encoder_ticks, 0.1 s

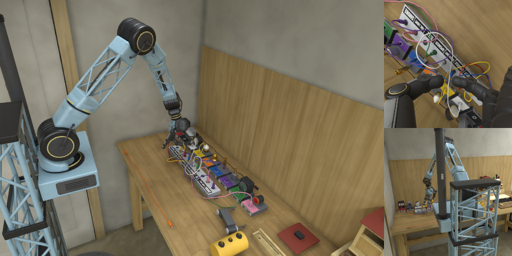R joints -5 39 19 113 -54 34 -66, 685 153 170, 21 -20 -96, -64 71 -29, 15, tips 0 -20 157, 30 123 158, 0 18 161, -30 125 157. Torso joints 664. Base. Camera 112 -981 973, 42 77 -47, 89 -46 5
1991,2493,2266,3331,1430,2435,1302,15,0,-20,157,30,123,158,0,18,161,-30,125,157,664,0,0,2048

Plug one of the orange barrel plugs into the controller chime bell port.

1978,2487,2244,3369,1385,2467,1265,15,0,-20,158,30,125,157,0,18,161,-30,125,157,664,0,0,2048
